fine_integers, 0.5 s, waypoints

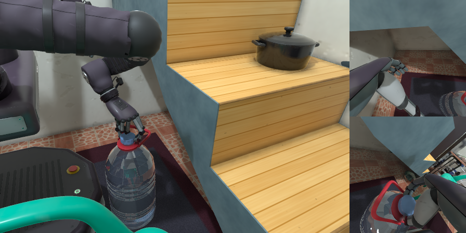R 429 -26 -17, 1 -1 -100, 55 -83 2, 43, tips 0 14 138, 25 68 139, 9 76 140, -9 35 58, -23 35 53. L 434 297 188, 0 -44 -90, -87 -45 22, 114, tips 15 24 137, 21 -109 141, 4 -109 141, -13 -110 136, -28 -111 118. Camera 245 -735 501, 40 76 -52, 90 -44 3
42869,-2621,-1709,29953,8982,121,4297,8,1403,13774,2463,6816,13914,851,7582,13959,-863,3456,5835,-2298,3466,5304,43394,29742,18789,23690,-13653,3175,11420,1506,2438,13741,2104,-10924,14063,403,-10932,14050,-1253,-11000,13594,-2806,-11109,11814

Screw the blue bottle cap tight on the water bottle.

42725,-2442,-1550,30171,8699,36,5216,-35,842,13764,2470,7414,13936,859,8123,13988,-863,3456,5935,-2198,3466,5304,43392,29745,18794,23706,-13672,3173,11420,1504,2437,13742,2106,-10923,14063,403,-10930,14051,-1255,-10998,13595,-2807,-11107,11815
